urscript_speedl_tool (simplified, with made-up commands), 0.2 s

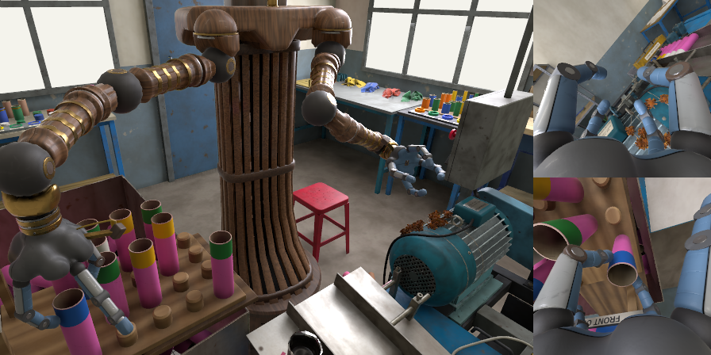R -362 514 477, 0 100 1, -43 1 -90, 50, tips 0 -35 179, 142 0 161, 0 35 179, -146 0 157. L 516 513 1012, 20 0 -98, -98 0 -20, 79, tips 0 50 179, 49 0 179, 0 -49 179, -49 0 179. Base. Camera 1598, 0 45 89, 100 -1 0

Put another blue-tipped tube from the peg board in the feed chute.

right: speedl(in_tool([0.003, -0.001, 0.001, 0.00, 0.00, 0.00]), a=5)
right: rq_move(211)
right: set_thumb([0.000, -0.005, 0.001])
right: set_index([0.000, 0.000, 0.000])
right: set_middle([0.000, 0.005, -0.004])
right: set_ring([0.000, 0.000, 0.000])
left: speedl(in_tool([0.000, 0.000, 0.000, 0.00, 0.00, 0.00]), a=5)
left: rq_move(152)
left: set_thumb([0.000, 0.000, 0.000])
left: set_index([0.000, 0.000, 0.000])
left: set_middle([0.000, 0.000, 0.000])
left: set_ring([0.000, 0.000, 0.000])
set_base([0.000, 0.000, 0.00])
